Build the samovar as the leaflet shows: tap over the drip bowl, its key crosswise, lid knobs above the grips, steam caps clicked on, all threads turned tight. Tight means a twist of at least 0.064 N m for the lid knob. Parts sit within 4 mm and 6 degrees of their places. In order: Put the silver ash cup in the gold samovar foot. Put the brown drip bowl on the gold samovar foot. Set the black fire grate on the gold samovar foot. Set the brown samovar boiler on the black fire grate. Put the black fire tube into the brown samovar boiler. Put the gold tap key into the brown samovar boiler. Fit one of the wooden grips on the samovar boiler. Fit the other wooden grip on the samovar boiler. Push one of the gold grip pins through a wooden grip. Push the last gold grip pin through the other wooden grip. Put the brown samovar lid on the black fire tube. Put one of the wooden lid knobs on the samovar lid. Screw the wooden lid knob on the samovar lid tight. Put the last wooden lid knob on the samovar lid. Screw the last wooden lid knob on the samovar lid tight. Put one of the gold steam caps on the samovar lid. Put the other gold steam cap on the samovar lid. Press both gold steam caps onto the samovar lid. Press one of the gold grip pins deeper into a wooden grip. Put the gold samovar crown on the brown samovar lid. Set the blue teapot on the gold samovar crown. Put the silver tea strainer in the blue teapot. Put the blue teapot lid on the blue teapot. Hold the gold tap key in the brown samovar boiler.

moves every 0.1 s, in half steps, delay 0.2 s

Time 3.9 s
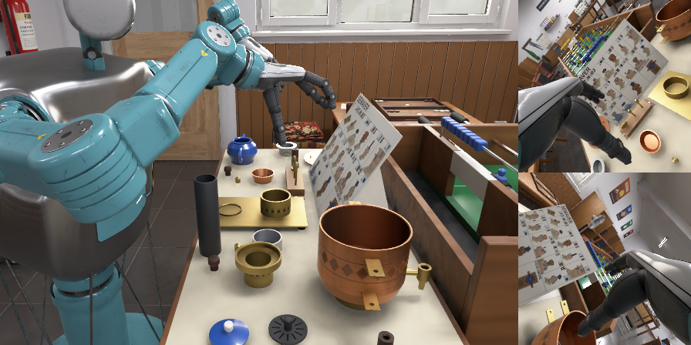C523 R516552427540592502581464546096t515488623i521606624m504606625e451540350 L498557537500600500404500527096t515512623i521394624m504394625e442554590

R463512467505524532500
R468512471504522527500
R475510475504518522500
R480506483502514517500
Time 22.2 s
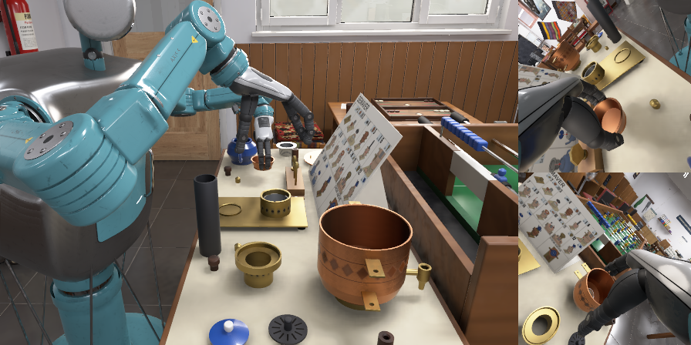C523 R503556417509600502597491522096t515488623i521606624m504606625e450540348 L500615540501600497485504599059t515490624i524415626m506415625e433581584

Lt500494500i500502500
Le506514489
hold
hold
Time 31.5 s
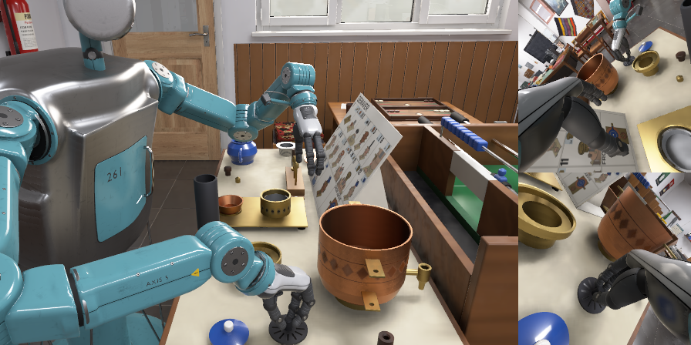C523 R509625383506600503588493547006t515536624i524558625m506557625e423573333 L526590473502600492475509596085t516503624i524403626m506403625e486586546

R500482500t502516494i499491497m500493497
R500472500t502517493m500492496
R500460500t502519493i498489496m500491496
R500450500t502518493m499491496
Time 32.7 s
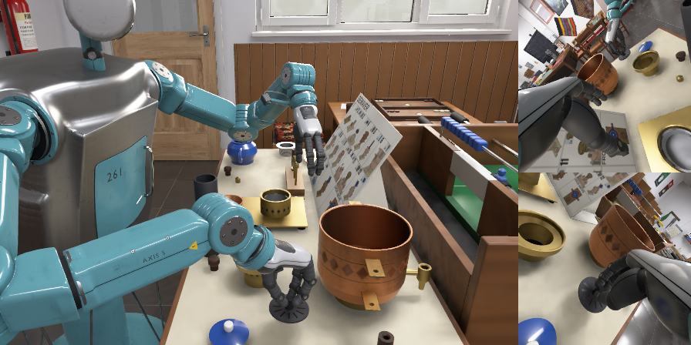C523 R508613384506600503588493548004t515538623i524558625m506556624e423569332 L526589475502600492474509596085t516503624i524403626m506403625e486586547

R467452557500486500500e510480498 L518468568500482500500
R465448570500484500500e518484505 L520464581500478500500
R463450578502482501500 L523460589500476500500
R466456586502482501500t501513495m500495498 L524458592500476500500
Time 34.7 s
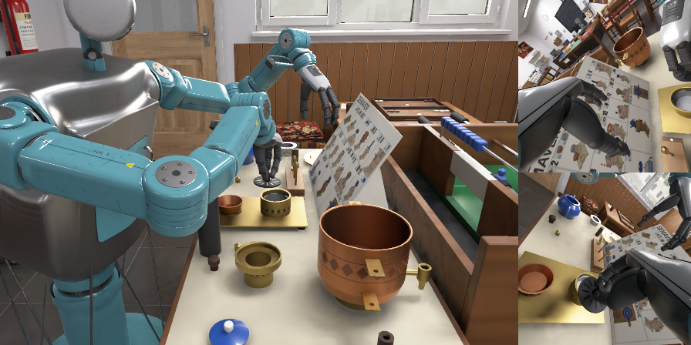C523 R505597480498600507543494590004t515538623i524558625m506556625e468563387 L536572512505600493443509582085t516503624i524403626m506403625e478573566

R516550522501492498500e504494522
R507542504501496498500e501502503
R501520498
hold
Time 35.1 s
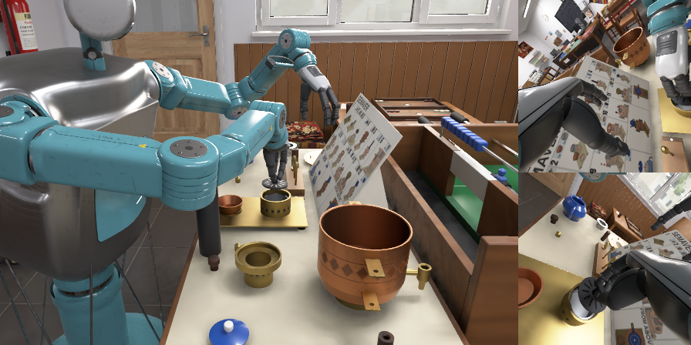C523 R508606485498600507537494593004t515538623i524558625m506556625e470561394 L536572512505600493443509582085t516503624i524403626m506403625e478573566

hold
R500506496505500496500
R498512495507502490500
R498514495
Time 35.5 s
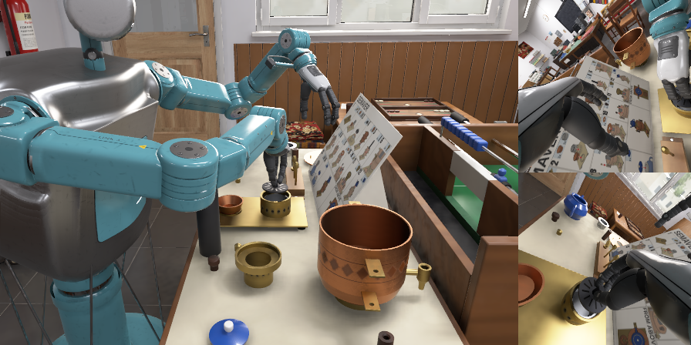C523 R508607484501600510537491592004t515538623i524558625m506556625e469562393 L536572512505600493443509582085t516503624i524403626m506403625e478573566

R498514499503500499500
R500514500
R500512500
R500510500
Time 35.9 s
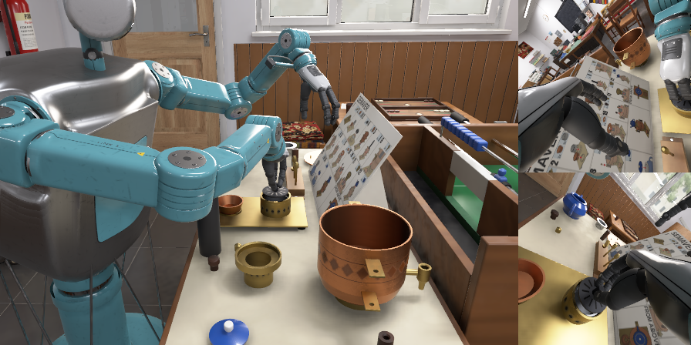C523 R508610484503599511538488592004t515538623i524558625m506556625e469565391 L536572512505600493443509582085t516503624i524403626m506403625e478573566

R500510500
R500510500
R500510500
R500510500
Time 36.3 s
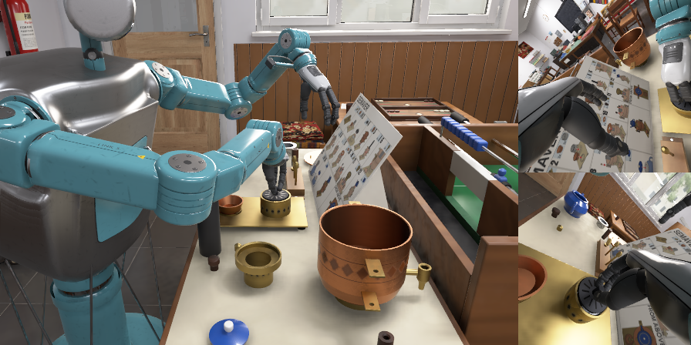C523 R508612484503599511538488592004t515537624i524557625m506556625e468566391 L536572512505600493443509582085t516503624i524403626m506403625e478573566

R500510500
hold
Rt501512496i498490496
hold
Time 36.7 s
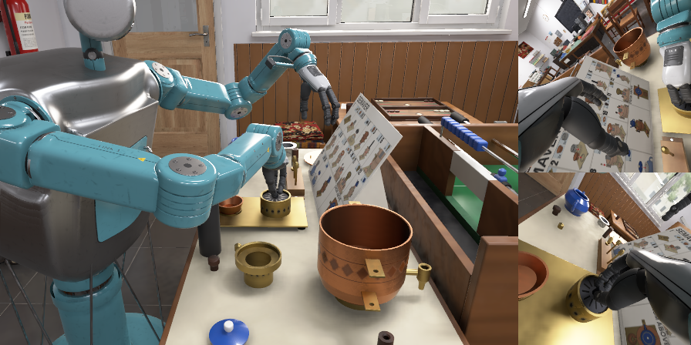C523 R508613484503599511538488592004t515537624i524557625m506556625e468567391 L536572512505600493443509582085t516503624i524403626m506403625e478573566

hold
Rt500506498i498495498m500498499 L498474495t500494500i500505500m500506500
Rt500501500i500501500m500501500 L497446489t500488500i500511500m500511500
Rt500499500i500501500 L496424482498500499500t499488500i500511500m500512500
R500496500t500499500i500501500m500502500 L495412479t499488500i500511500m500512500e535446480
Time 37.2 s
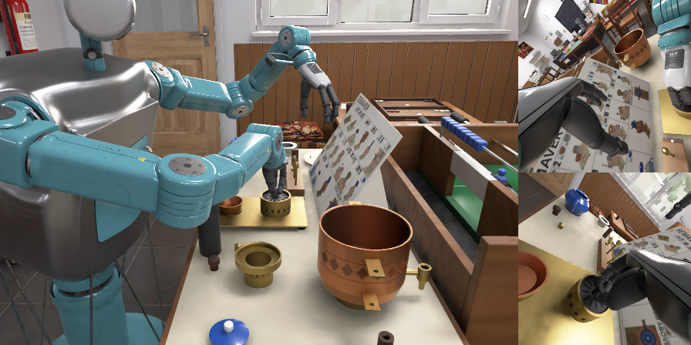C523 R508613484503599511538488592006t515536624i524559625m506557625e468567391 L536565510505600493443509582069t516495624i524411626m506411625e481571564

R500476500t500498500i500502500m500502500 L494404477498498499500t500489500i500511500m500512500e531428485
R501452498501498498500t500497500i500503500m500503500 L492402473t500489500i500511500m500512500e526422485
R508434481501494498500t500493500i500506500m500508500 L490402468t500490500i500511500m500511500e525418479
R516432461500490500500 L488414458498500499500t500492500i500505500m500505500e517426482
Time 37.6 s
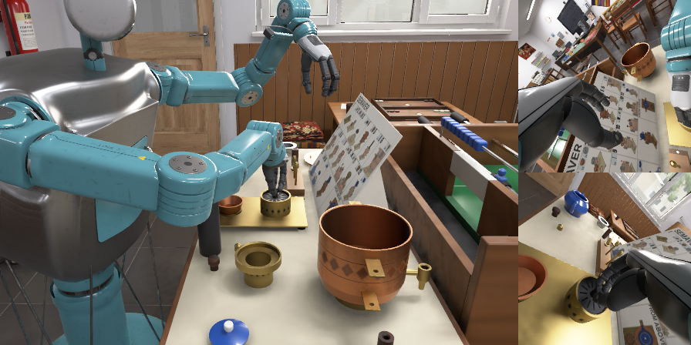C523 R508607484503599512536488592012t515534624i525561625m506560625e469564390 L534545505505600492443510581042t515482624i524425626m506426625e488557560

R530446435500488500500i499504500 L485452442t500498500i500504500m500503500e516454479
R537466413500486500500 L480496431499498497500i500501500e513492480
R543476403500486500500 L484544433t500497499i500504499m500503499
R542472404501486498500 L486574441496500498500t500498500i500501500m500501500
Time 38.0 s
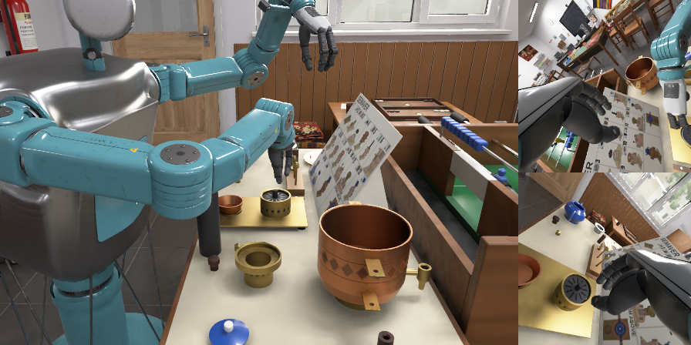C523 R513597471503599512529488595023t515528624i524566625m506566625e468560382 L531537494506599492442510581033t515478624i523430626m506430625e491547555

R541468406501488498500 L485590451t500497500i500502500m500501500
R541462406500488500500 L487592457t500493499i500503499m500503499
R540456408500486500500 L487592457498500499500t500501500i500499500m500499500
R539456410500486500500 L487592457t500502500i500498500e491556500
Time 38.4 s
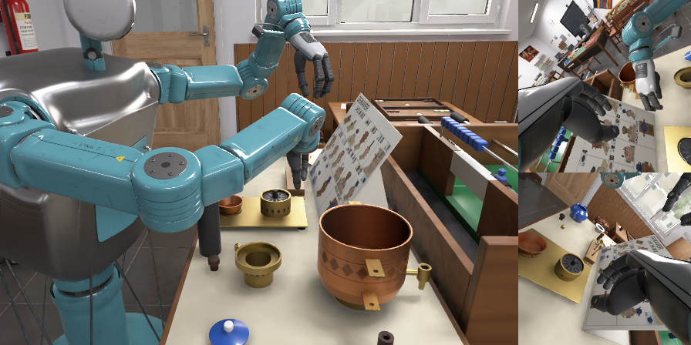C523 R523589448502599513519487597023t515528624i524566625m506566625e466559375 L528556482507599491442512581024t515472624i523433625m506433625e490557556

R538456411500488500500 L488592455498498499500
R535458417500488500500 L488590450
R530464430500490500500 L485580447498500499500
R523474449500492500500 L483570443
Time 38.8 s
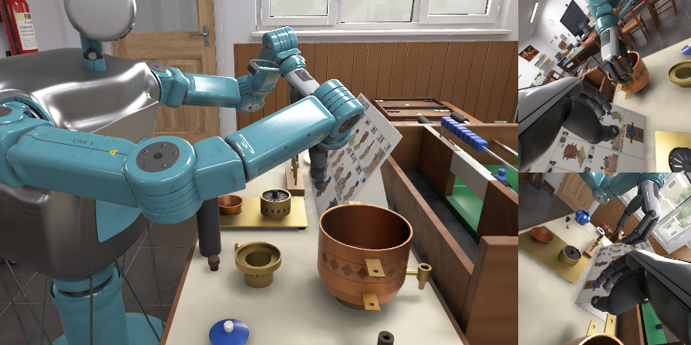C523 R530580430501599514509486598023t515528624i524566625m506566625e466553374 L525575472508599490442513580030t515476624i524430625m506430625e489568555

R513486471 L483550443498500499500
R504496488 L486528450
L492512468
hold
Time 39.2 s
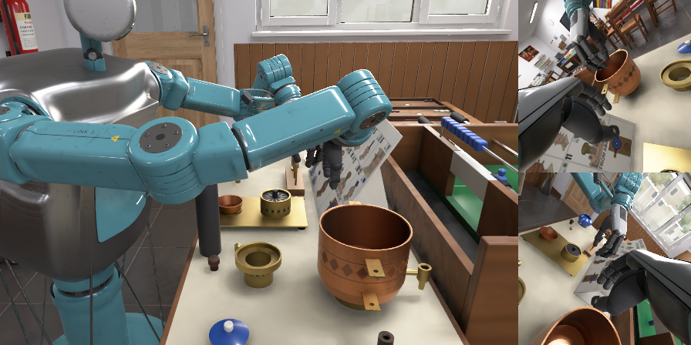C523 R532577425501599515507485599023t515528624i524566625m506566625e467549377 L522585461508599489442514580030t515476624i524430625m506430625e490575549

hold
hold
hold
B500497502
B499490506
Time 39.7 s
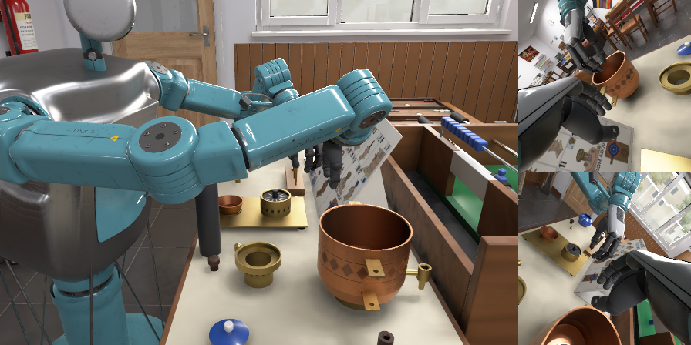C523 R532577425501599514507486599023t515528624i524566625m506566625e467549377 L522585460508599489442514580030t515476624i524430625m506430625e491575548

B499483511
B498476515
R500500500 B498470519
B497464523
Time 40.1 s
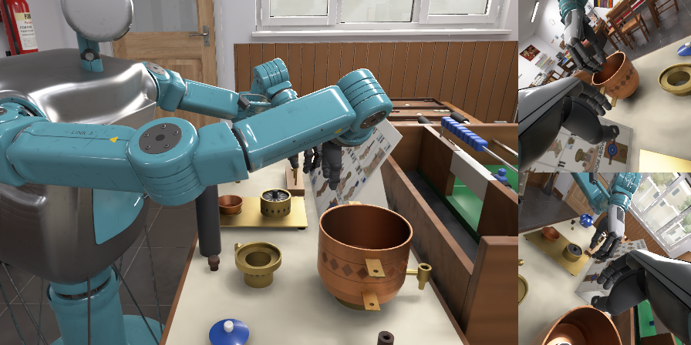C523 R531577423500599514504486599023t515528624i524566625m506566625e468549373 L520585458509599489439514578030t515476624i524430625m506430625e486575544

B497458527
B497452531
B497447534
B497443536
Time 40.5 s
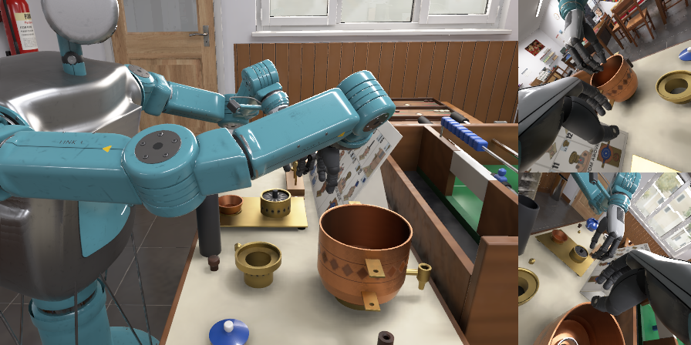C523 R528577418499599514496486599023t515528624i524566625m506566625e469549364 L514585452509599490433514573030t515476624i524430625m506430625e473575535

B497439538
B497436541
B497433543
B497431544
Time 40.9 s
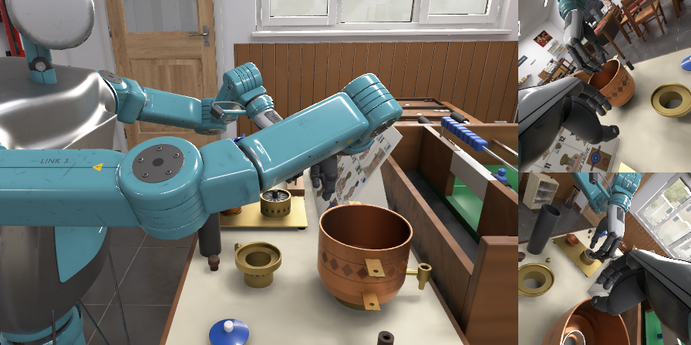C523 R525577410497599514484486598023t515528624i524566625m506566625e473549349 L507585442511599491425514565030t515476624i524430625m506430625e457575520

B496429545
B496429546
B497429546
B497429546
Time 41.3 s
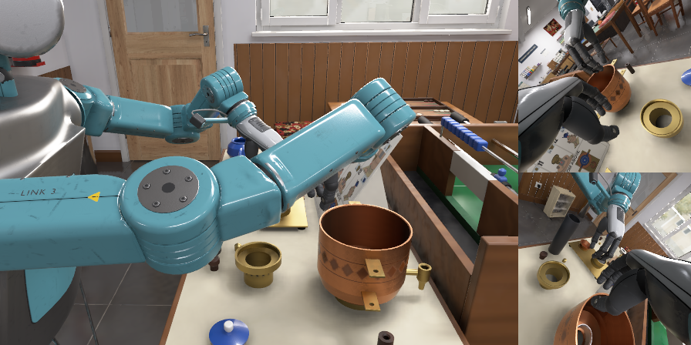C523 R522577401495599514471486595023t515528624i524566625m506566625e479549333 L500585430512599492417514554030t515476624i524430625m506430625e440575500

B497430545
B497432543
B497435541
B497438540
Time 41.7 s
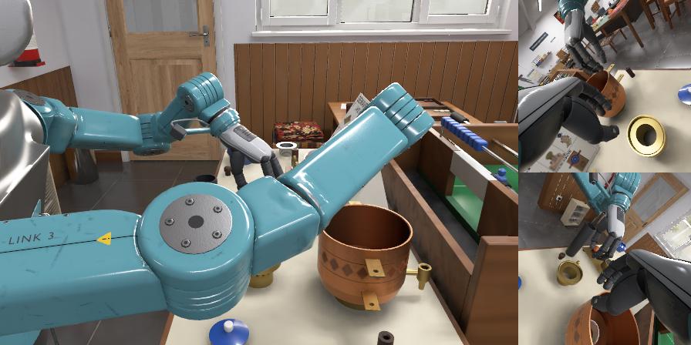C523 R521577391494599513458486590023t515528624i524566625m506566625e488549318 L495585417513599494410514542030t515476624i524430625m506430625e426575478

B496441538
B496446535
B497451531
B498456528
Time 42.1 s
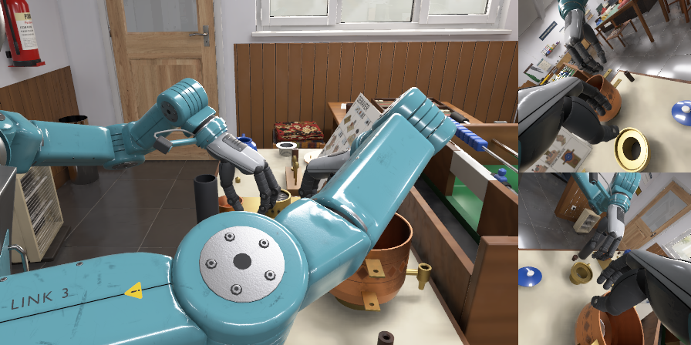C523 R521577383492599512448486584023t515528624i524566625m506566625e496549306 L492585405513599496406514531030t515476624i524430625m506430625e416575458

B498462525
B498468521
B498474516
B498481512
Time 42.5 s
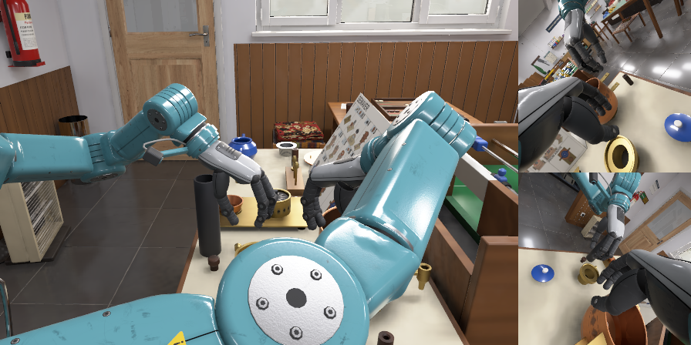C523 R522577377491599511442486580023t515528624i524566625m506566625e503549299 L491585398514599497404514524030t515476624i524430625m506430625e411575445

B499488508
B500494504
B503495504
B509489509
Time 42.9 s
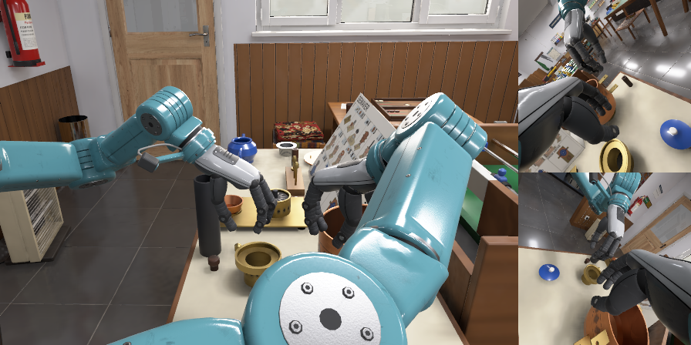C523 R522577375491599511440486579023t515528624i524566625m506566625e506549297 L491585395514599497403514521030t515476624i524430625m506430625e410575440

B517480518
B525471526
B532463532
B538458537
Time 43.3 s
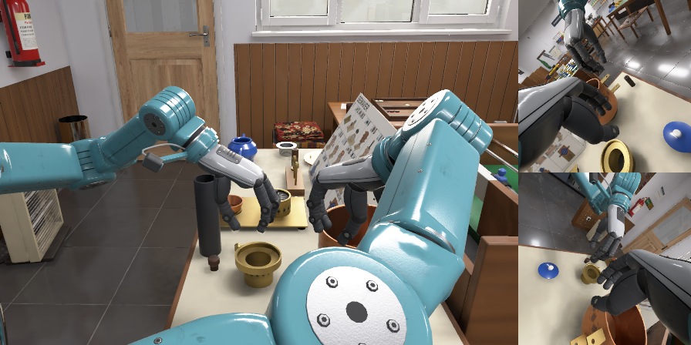C523 R527577378491599511437486576023t515528624i524566625m506566625e515549299 L495585396514599498403514518030t515476624i524430625m506430625e413575437

B541454541
B542453542
B542453542
B541455540
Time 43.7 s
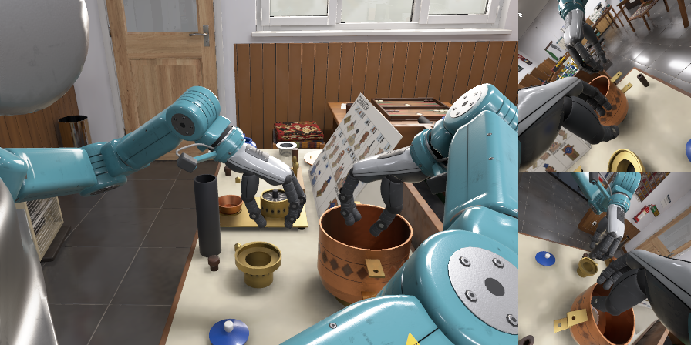C523 R541577385489599510428486568023t515528624i524566625m506566625e540549306 L507585400514599499401514506030t515476624i524430625m506430625e421575430

B537459537
B532464533
B525471527
B518479519
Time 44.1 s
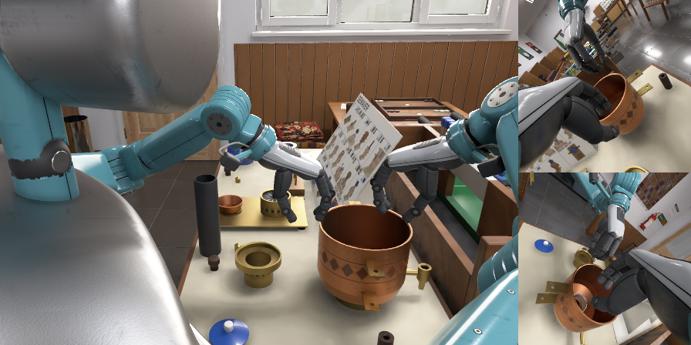C523 R556578395488599508420486558023t515528624i524566625m506566625e562549315 L521585405514599501401514493030t515476624i524430625m506430625e430575425

B510488510
hold
hold
R500506487t500497500i500502500m500502500 L499486493 B500500500
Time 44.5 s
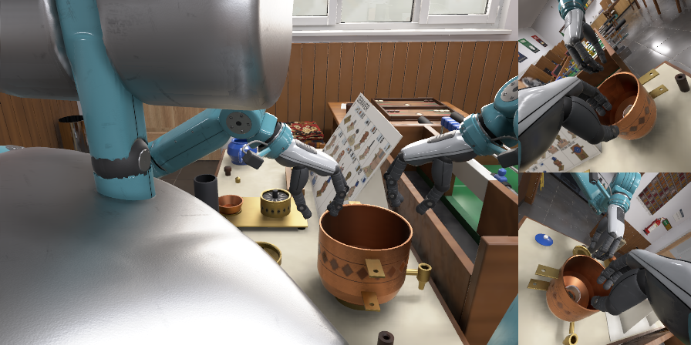C523 R560578399488599508418486555023t515528624i524566625m506566625e569549319 L525585407514599501402514489030t515476624i524430625m506430625e433575424

R505518473500502500500t500496500i500503500m500503500 L503474486
R506532476 L507476483500502500500
R500540491500502500500 L502488488
R497530501 L501512494500502500500
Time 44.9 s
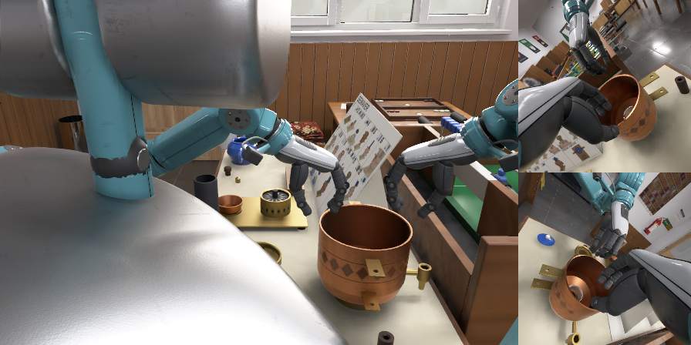C523 R561581395488599508418486556029t515525624i524569625m506569625e573553314 L525581405514599502401514490030t515476624i524430625m506430625e435574424

L502530496
L501524498
L497510501
R500500500
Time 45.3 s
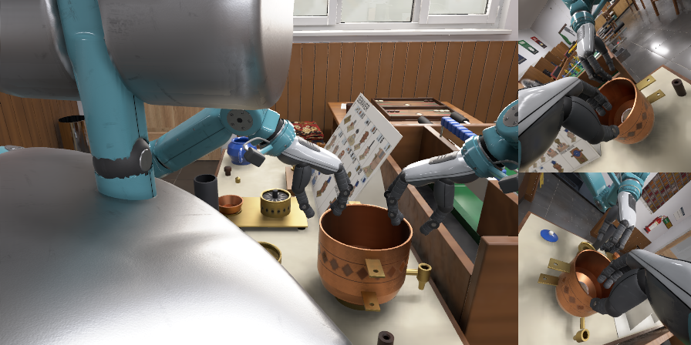C523 R561585395488599508419486556030t515524624i524569625m506569625e573555313 L525584404514599501401514491030t515476624i524430625m506430625e435576423

L500500500
hold
hold
R502522501 L502522501
R504544502 L504544502
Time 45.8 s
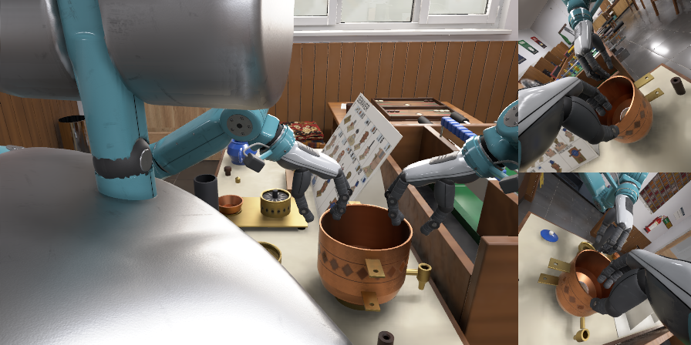C523 R561585395488599508419486556030t515524624i524569625m506569625e573555313 L525585404514599501401514491030t515476624i524430625m506430625e435576423

R504552502 L502552501
R502544501 L500544500
R500534500 L500532500
R500524500 L500524500
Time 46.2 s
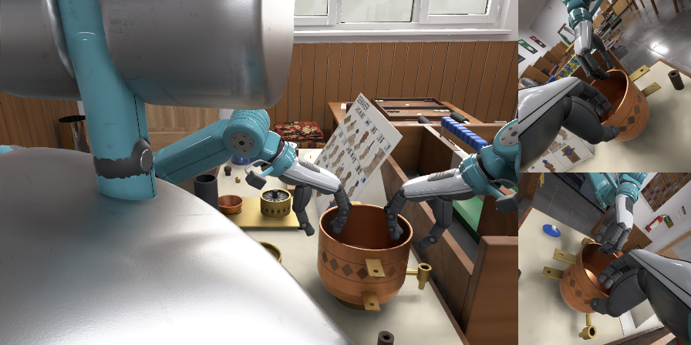C523 R561595395488599508419486556030t515524624i524569625m506569625e573560313 L525595404514599501401514491030t515476624i524430625m506430625e432580422

R500514500 L500514500
R500508500 L500508500
hold
hold
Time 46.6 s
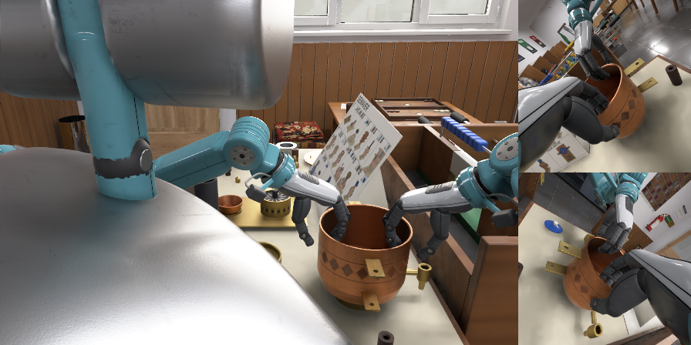C523 R561598395488599508419486556030t515524624i524569625m506569625e573562312 L525598404514599501401514491030t515476624i524430625m506430625e431582421

hold
Rt500504500i500496500m500496500 Lt500496500i500504500m500504500
hold
Ri500495500m500496500 Lt500496500i500504500m500505500
Rt500503500i500495500m500496500 Lt500497500i500504500m500505500
Rt500503500i500495500m500496500 Lt500497500i500504500m500504500
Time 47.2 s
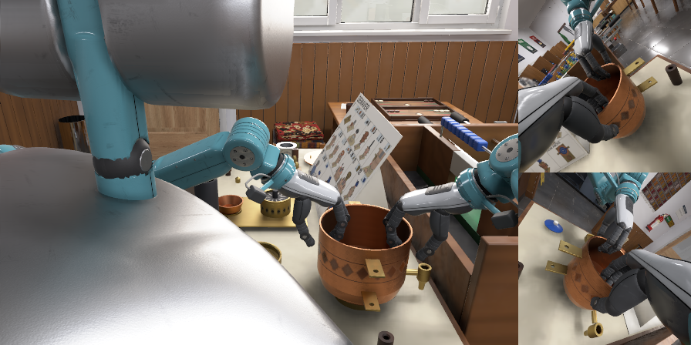C523 R561598395488599508419486556023t515528624i524566625m506566625e573562312 L525598404514599501401514491024t515472624i524434625m506434625e431582421

Ri500495500m500496500 Lt500497500i500504500m500505500
Rt500503500i500495500m500496500 Lt500497500i500504500m500505500
Rt500503500i500495500m500496500 Lt500497500i500504500m500505500
Rt500503500i500495500m500496500 Lt500496500i500505500m500505500
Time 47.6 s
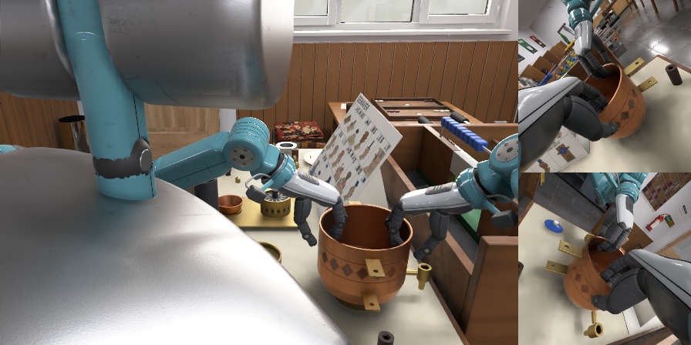C523 R561598395488599508419486556015t515530624i524560625m506561625e573562312 L525598404514599501401514491015t515469624i524438625m506440625e431582421

Rt500503500i500495500m500496500 Li500505500m500505500
Rt500503500i500497500m500496500 Lt500496500i500505500m500505500
Rt500503500i500500499m500496500 Lt500496500i500505500m500505500
Rt500504500m501500500 Lt500496500i500505500m501500500
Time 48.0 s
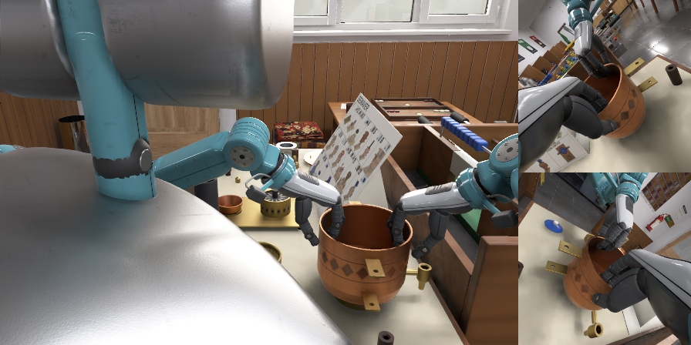C523 R561598395488599508419486556007t515534624i524555626m506556625e573562313 L525598404514599501401514491005t516465624i524444625m506446625e431582421

Rm500501500 Lt500498500i500501500
Rt500504500 Lt500491497i499505498m500506497
Rt500504500 Lt502482492i497509495m499511494
Rt500502500 Lt502481492i497510495m498511494
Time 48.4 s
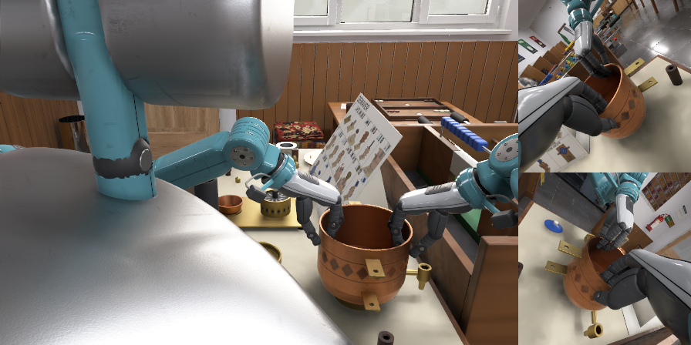C523 R561598395488599508419486556003t515538624i524556625m506556626e573562312 L525597404514599501401514491002t516463625i524447626m507446626e431582421

Rt501508497i499496498m500494497 Lt502483493i498509496m498510495
Rt502517493i498491497m499490495 Lt502484494
Rt503524488i497487495m499486493
R498496499 L500498500
